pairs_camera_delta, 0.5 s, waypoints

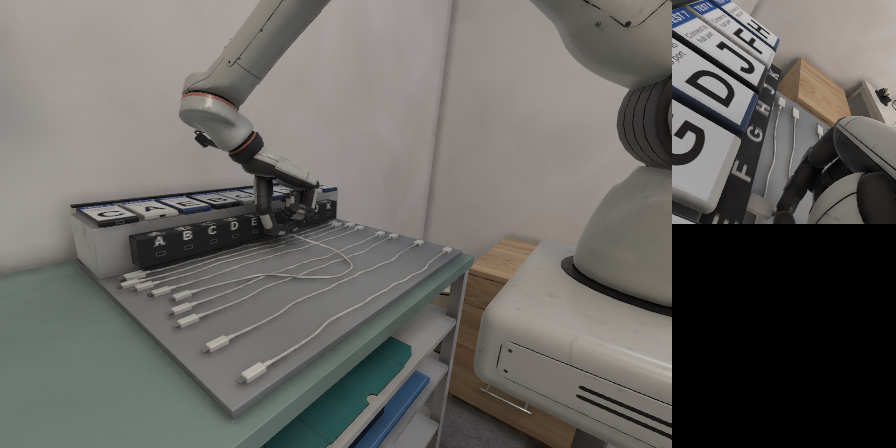R -103 24 688, 4 96 27, 77 -20 61, 0, tips 24 60 156, 27 76 157, 9 64 90, -15 61 80, -31 59 73. Base. Camera 254, 5 -96 -27

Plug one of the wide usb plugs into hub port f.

position x=-5 y=-3 z=+10 rotation rx=-1.0 ry=-4.4 rz=+0.3 thumb thumb_x=+2 thumb_y=+12 thumb_z=-7 index index_x=+2 index_y=-11 index_z=-6 middle middle_x=+0 middle_y=+0 middle_z=-1 ring ring_x=+0 ring_y=+1 ring_z=-1 little little_x=+0 little_y=+1 little_z=+0 | base forward=+0 left=+0 turn_left=+0.0
